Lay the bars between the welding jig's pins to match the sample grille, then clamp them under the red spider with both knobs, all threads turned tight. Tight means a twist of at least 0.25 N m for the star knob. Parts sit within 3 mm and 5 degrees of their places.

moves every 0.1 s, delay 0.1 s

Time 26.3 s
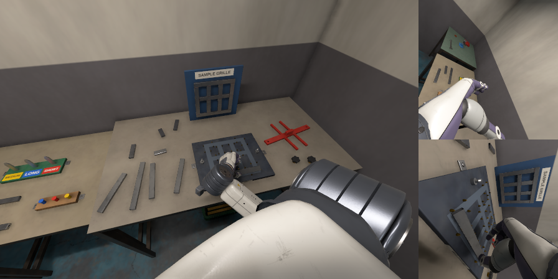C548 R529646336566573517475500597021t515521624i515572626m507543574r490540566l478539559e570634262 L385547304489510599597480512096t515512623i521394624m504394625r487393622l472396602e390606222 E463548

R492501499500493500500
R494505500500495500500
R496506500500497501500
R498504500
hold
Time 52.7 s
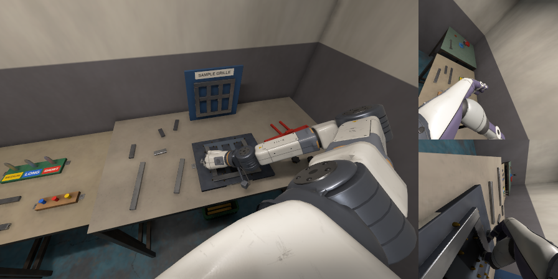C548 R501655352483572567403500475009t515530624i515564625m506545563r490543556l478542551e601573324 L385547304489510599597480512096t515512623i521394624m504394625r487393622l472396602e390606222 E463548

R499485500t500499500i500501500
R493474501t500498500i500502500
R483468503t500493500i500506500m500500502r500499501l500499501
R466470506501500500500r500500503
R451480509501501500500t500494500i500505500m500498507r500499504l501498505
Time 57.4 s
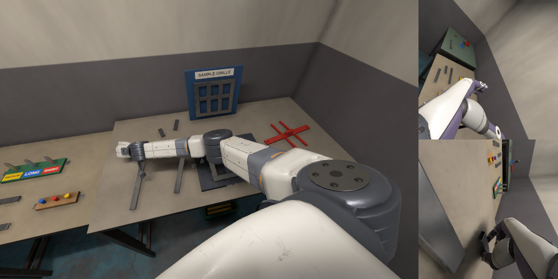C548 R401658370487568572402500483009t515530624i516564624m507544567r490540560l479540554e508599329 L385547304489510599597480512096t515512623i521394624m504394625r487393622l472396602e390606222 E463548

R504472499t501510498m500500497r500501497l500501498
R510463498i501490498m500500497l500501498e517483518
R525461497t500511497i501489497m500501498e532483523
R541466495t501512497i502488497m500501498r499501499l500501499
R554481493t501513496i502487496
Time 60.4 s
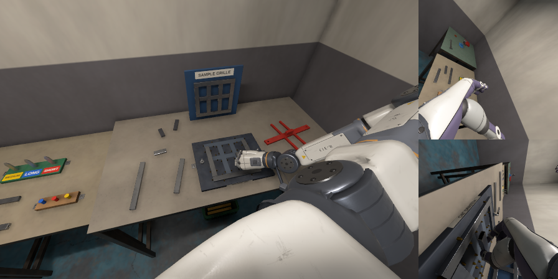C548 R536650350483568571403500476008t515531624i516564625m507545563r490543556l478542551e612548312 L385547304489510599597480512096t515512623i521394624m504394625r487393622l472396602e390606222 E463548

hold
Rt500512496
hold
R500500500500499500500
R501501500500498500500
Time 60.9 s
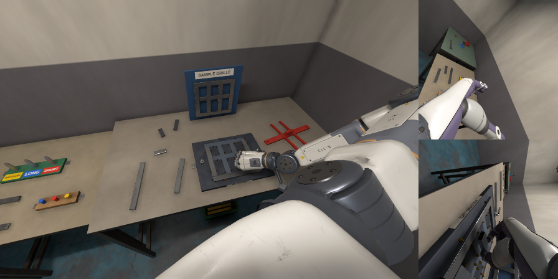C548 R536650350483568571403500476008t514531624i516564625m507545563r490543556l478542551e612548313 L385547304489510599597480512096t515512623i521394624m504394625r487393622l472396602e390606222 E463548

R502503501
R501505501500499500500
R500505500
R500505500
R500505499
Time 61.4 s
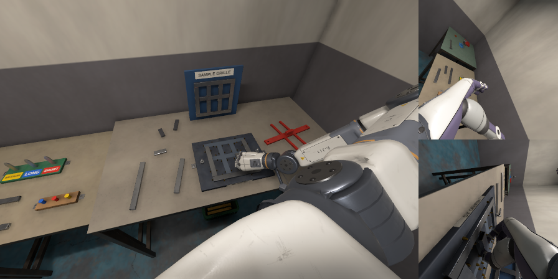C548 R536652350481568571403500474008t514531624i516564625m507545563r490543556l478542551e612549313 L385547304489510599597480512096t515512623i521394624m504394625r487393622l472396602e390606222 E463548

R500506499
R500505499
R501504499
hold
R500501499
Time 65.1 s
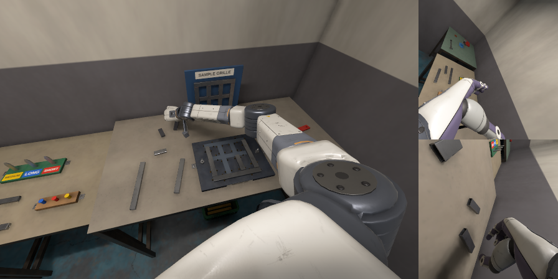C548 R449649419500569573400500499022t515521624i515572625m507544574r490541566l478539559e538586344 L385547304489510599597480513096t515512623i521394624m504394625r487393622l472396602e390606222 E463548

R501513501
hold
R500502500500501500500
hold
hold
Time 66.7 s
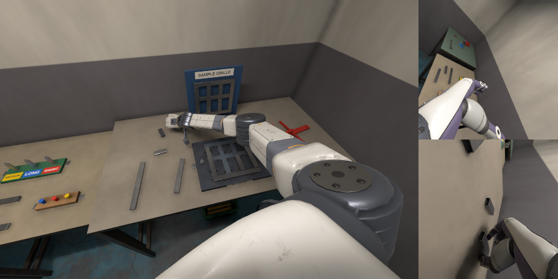C548 R450659420500568573400500500022t515521624i515572625m507544574r490541566l478539559e534592341 L385547304489510599597480512096t515512623i521394624m504394625r487393622l472396602e390606222 E463548

Rt500505499i500495499m500500498r500500499l501500499
Rt501505499i501494499m500500497r500500497l501500497
R500499500m500500497
R500493500m500500497r500500497
R501484500t500503500i500497500m500500497r500500497l500500498
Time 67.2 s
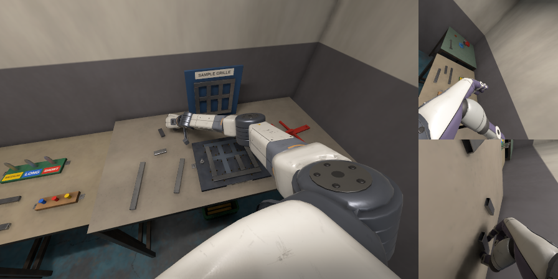C548 R450659419500568573400500500012t516528623i516565624m507544571r490540563l479539557e534592341 L385547304489510599597480512096t515512623i521394624m504394625r487393622l472396602e390606222 E463548

R503471498m500500497l500500498
R508462493500499500500t500503500i500497500m500500497r500500497l500500498
R518461481500498500500t500505500i500495499m500500497r500501497l501501498e543482507
R522471477499498500500t499500501i499499501m499500506r500500505l500500505
R516486484t499498501i499502501
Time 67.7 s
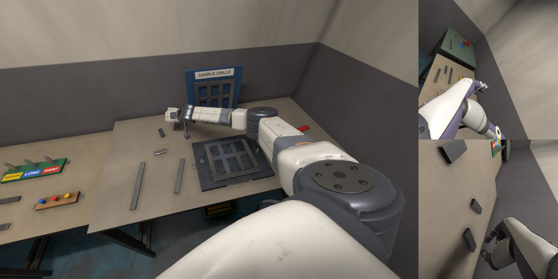C548 R454644415499568574400500498005t516532623i516560624m507544567r490541559l479540554e550585344 L385547304490510599597480512096t515512623i521394624m504394625r487393622l472396602e390606222 E463548

R505497495t500502500i500498500l500499504
Rt500499500i500499500r500500502l500500501
Rt501505499i501494499r500500499
Rt500499500i500501500r500500501
Rt500505499i500496499m500500499r500500499
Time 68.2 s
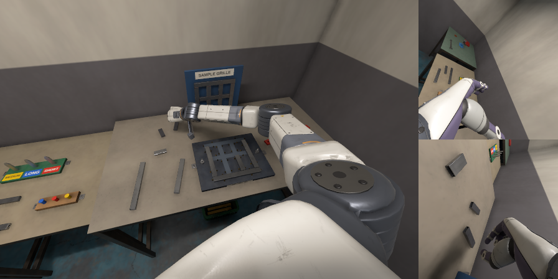C548 R457642412499568573400500498003t515533623i516559625m506544574r490540565l478539559e552585344 L385547304489510599597480512096t515512623i521394624m504394625r487393622l472396602e390606222 E463548

R500500500t500489501i499513501m500500501r500500501
R497504503t500488501i499513501
R493508506m500500501
R489513510500501500500
R487516513
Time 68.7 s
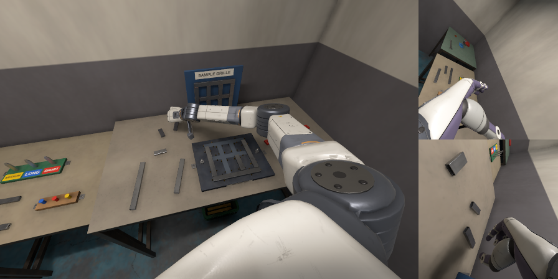C548 R455644414499568573400500498020t515522624i515571626m506544575r490540566l478539559e548586344 L385547304489510599597480513096t515512623i521394624m504394625r487393622l472396602e390606222 E463548

R487518513
R489516511501501501500
R493513507
R497509503
R499504501500500500500
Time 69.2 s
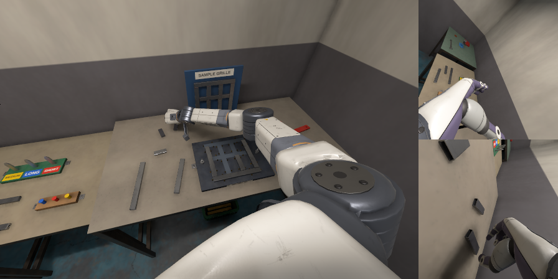C548 R450652419499568573400500500022t515521624i515572626m506544575r490540566l478539559e538589343 L385547304489510599597480513096t515512623i521394624m504394625r487393622l472396602e390606222 E463548

R500502500
hold
R500500500
hold
R500503500
R500507501
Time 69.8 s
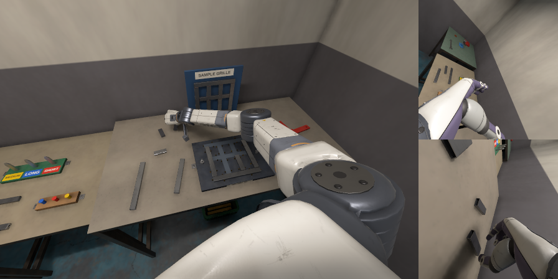C548 R450653419499568573400500500022t515521624i515572626m506544575r490540566l478539559e537589343 L385547304489510599597480512096t515512623i521394624m504394625r487393622l472396602e390606222 E463548

R499512501
R499514501
R499514500
R500512500500500499500
R501507500
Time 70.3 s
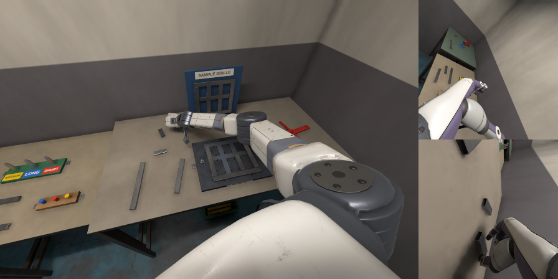C548 R449659419500568573400500500022t515521624i515572626m506544575r490540566l478539559e534591341 L385547304489510599597480513096t515512623i521394624m504394625r487393622l472396602e390606222 E463548

hold
R500501500
Rt500503500i500497500
Rt500511500i500494500
hold
Rt500505500i500494500
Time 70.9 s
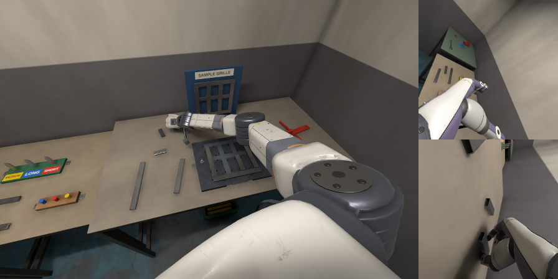C548 R449659420500568573400500500012t515529624i515568626m506544574r490540566l478539559e533591341 L385547304489510599597480512096t515512623i521394624m504394625r487393622l472396602e390606222 E463548

Rt500503500i500493500
Rt501503499i501494499m500500499
Rt501507498i501492497m500500497r500500497l501500498
R500496500t501506498i501494498
R500488500t501507498i501493498m500500497r500500497l501500497
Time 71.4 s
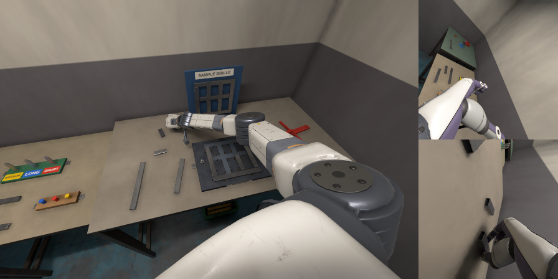C548 R449659420500568573400500500009t515530624i515564625m506544573r490540565l479539558e533591341 L385547304489510599597480512096t515512623i521394624m504394625r487393622l472396602e390606222 E463548

R502474498m500500497r500500497
R505463495t500507499m500500497r500500497l500500498
R515460485500499501500m500500497r500500497l500500498
R526463473500497500500t500508498i501492498m500500497l500501498
R536477463499496500500t501510498i501490498m500500497r500501498l500501498
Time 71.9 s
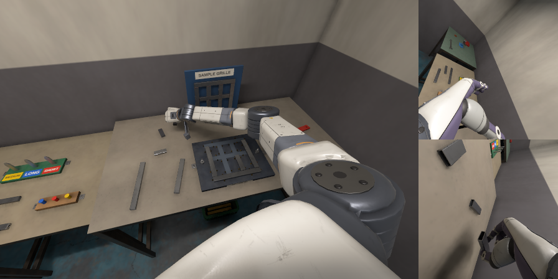C548 R455644414499568573400500498009t515531624i515565625m506544568r490540560l479540554e549586344 L385547304490510599597480512096t515512623i521394624m504394625r487393622l472396602e390606222 E463548

R541487458499496500500t501511497i502489497m500500497r500501498l500501498
R543498455499496500500t501513497i502487497m500500497r500501498l500501498
R543500455500496500500t501513496i502487496r500501498l500501498
R542501455500495500500m500501498e551487483
R543501455500495500500t501511497i501488497r499501499
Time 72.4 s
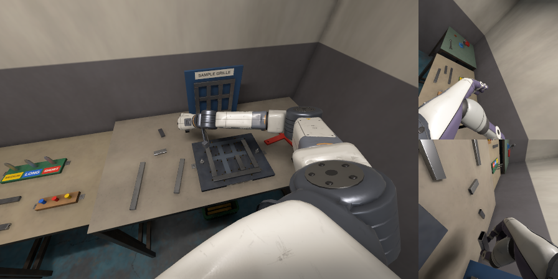C548 R475640393493568573400500491008t515531624i515564626m506544564r490541557l478541552e577582337 L385547304490510599597480512096t515512623i521394624m504394625r487393622l472396602e390606222 E463548

R544501454499495500500t501510497i501489497m500501499r499501499
R544502454499496500500i502490497
R543501455500496500500t501509497r500501499
R543502454500496500500i502491498
R543501455500496500500t501511497i501490497
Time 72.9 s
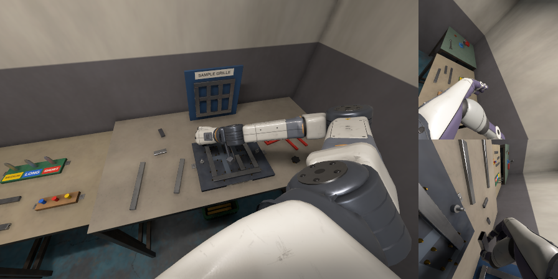C548 R496640370488568572401500483009t515531624i516564625m506545563r490543556l478541551e599572326 L385547304490510599597480512096t515512623i521394624m504394625r487393622l472396602e390606222 E463548

R543501456499496500500t501514496i501487496
R542504457499496499500t501514496i501486496
R540508459500496499500t501515496i502486496
R532514466500497500500
R523520475t501514496
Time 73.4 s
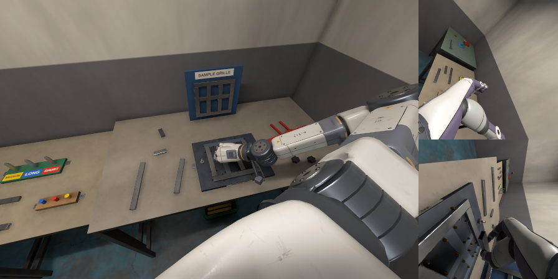C548 R515642351484568572403501477008t515532624i515564626m506545563r490543556l478541551e608556319 L385547304489510599597480512096t515512623i521394624m504394625r487393622l472396602e390606222 E463548

R513522486t501512496i502487496
R506520494t501507498i501492498
R501512499t501505499i501494499m500500501r500500501
R500506499m500499502r500500502l501500501
R500501500t500506499m500499503r500499502l501499502
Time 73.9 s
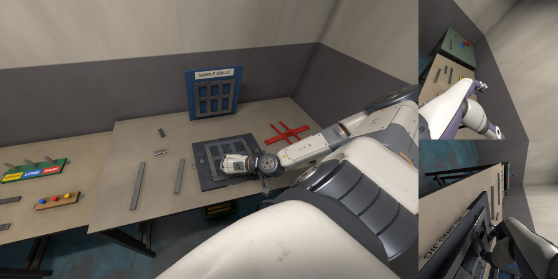C548 R519651346483568571403500477009t515531624i515565626m506545564r490543557l478541551e608557318 L385547304489510599597480512096t515512623i521394624m504394625r487393622l472396602e390606222 E463548

Rr500499502
Rt500505499i501495499m500500502l500499502
Rm500500502r500500502
hold
R501500501500499500500
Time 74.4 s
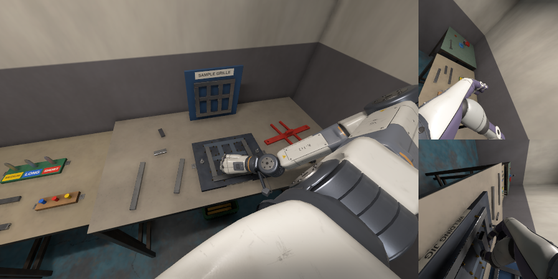C548 R519651346483568571403500477009t515531625i516565626m506544567r490542560l478540554e608557318 L385547304489510599597480512096t515512623i521394624m504394625r487393622l472396602e390606222 E463548

R502502502
R502504502500499500500
R501505501
R500505500
R500505500
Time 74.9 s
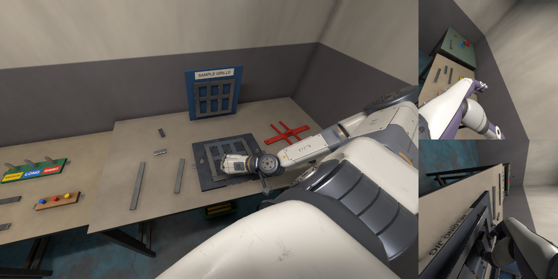C548 R520652347482568571403500476009t515531625i516565626m506544567r490542560l478540554e608558318 L385547304489510599597480512096t515512623i521394624m504394625r487393622l472396602e390606222 E463548

R500505499
R500505499
R500504499
R500504499
hold
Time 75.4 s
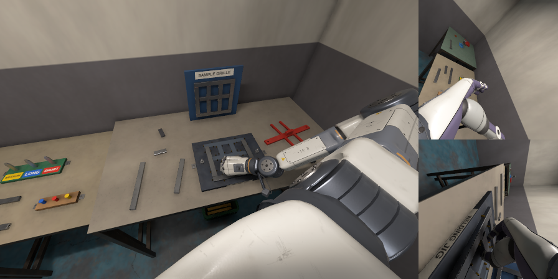C548 R520655346482568571403500476009t515531625i516565626m506544567r490542560l478540554e608560318 L385547304489510599597480512096t515512623i521394624m504394625r487393622l472396602e390606222 E463548

hold
Ri500495499m500500501
R500498501t500502499i500498499
R500492501t500499500i500501500m500500499
R498484501m500500499
R491473499t500497500i500503500
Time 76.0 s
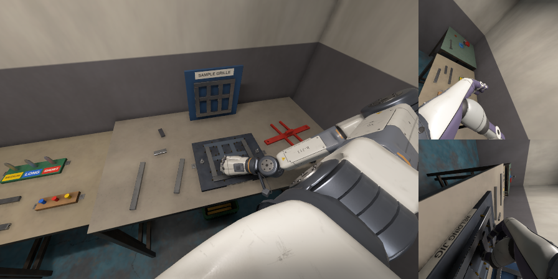C548 R520652346482568571403500476011t515530625i516566626m506544567r490542560l478540554e608558318 L385547304489510599597480512096t515512623i521394624m504394625r487393622l472396602e390606222 E463548

R482467497500502500500t500495500i500505500
R467471494499505500500t500492500i500507500m500500502r500500502l500500502
R453479492498507500500r500498503l501498503
R444490490498508500500i499502500m500500506r500499504e479558514
R440496489498508499500r500499503l501499503
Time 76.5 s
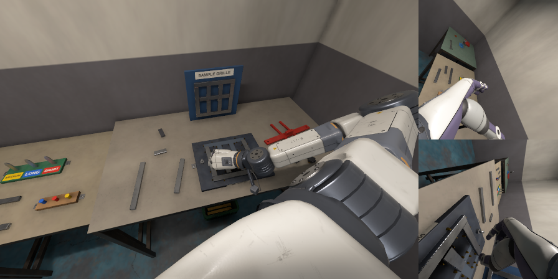C548 R503640344488570571401499484022t515522625i516573626m507544569r490540563l479539557e605567321 L385547304489510599597480513096t515512623i521394624m504394625r487393622l472396602e390606222 E463548

R438500488498508499500m500500504
R437501488497508499500i500499499m500500502r500500502
R439505489498509500500l500501501
R443510489498508500500
R455519491498507500500e447542499
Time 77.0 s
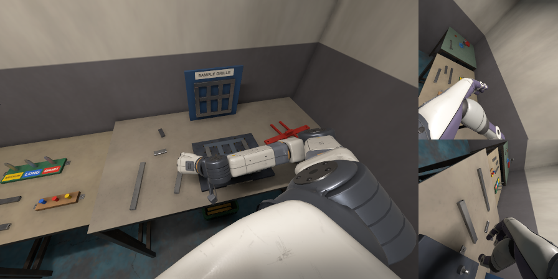C548 R473642338499572569400500498021t515521625i515572625m507544574r490540566l479539559e578601327 L385547304489510599597480513096t515512623i521394624m504394625r487393622l472396602e390606222 E463548

R469524494499504500500
R485525497500502500500
R494520498
R500512499
hold
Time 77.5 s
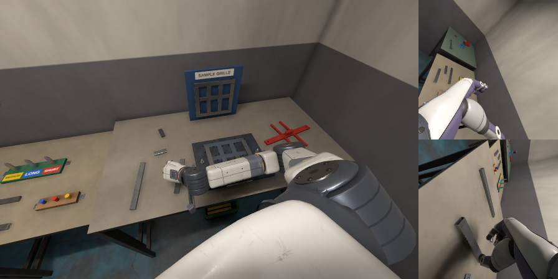C548 R465652336502573568400500502021t515521625i515572625m507544574r490540566l479539559e568609324 L385547304489510599597480512096t515512623i521394624m504394625r487393622l472396602e390606222 E463548

hold
hold
R501504501
R501508501500501500500
R502513500
R501515499
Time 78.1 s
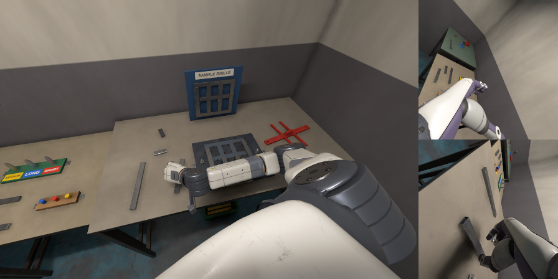C548 R465654336502573568400500503021t515521625i515572625m507544574r490540566l479539559e568610324 L385547304489510599597480512096t515512623i521394624m504394625r487393622l472396602e390606222 E463548

R501514500
R500510500
R500505500
hold
hold
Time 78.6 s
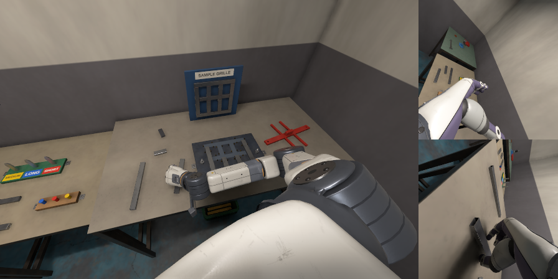C548 R465659336502573568400500503022t514521625i515572625m507544574r490540566l479539559e568612322 L385547304489510599597480512096t515512623i521394624m504394625r487393622l472396602e390606222 E463548

Rt501506500i501490500
hold
Ri500493500
Rt500505500i500495500
Rt500505500
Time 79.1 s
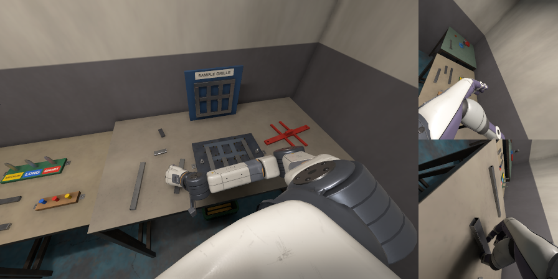C548 R465659336502573568400500503012t514527625i515565625m507544574r490540566l479539559e568612322 L385547304489510599597480512096t515512623i521394624m504394625r487393622l472396602e390606222 E463548

hold
Rt501508498i501492498m500500499r500500499
Rt502514495i503484494m500500497r500500497l500500497
R501498501t502514495
R501491500t501513496i502485495m500500497r500500497
R501480501500501500500i502486496m500500497r500500497l501501498
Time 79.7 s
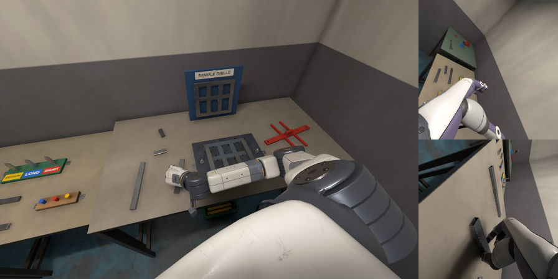C548 R466658336502573568400500503009t515529624i516562625m507544571r490540563l479539557e569611322 L385547304489510599597480512096t515512623i521394624m504394625r487393622l472396602e390606222 E463548

R503468502500503501500t501512497i501489497m500500497l501501498
R508463505500508500500t501510498i501491498m500500497r500500497l501501498e499492509
R515466507500514500500t501511497i502490497m500500497r500500497l500500498e498495507
R520474510500518500500t501512497i502488497m500500497l500500498
R524482512500520500500t501513497i502487496m500500497r500501497l500500498
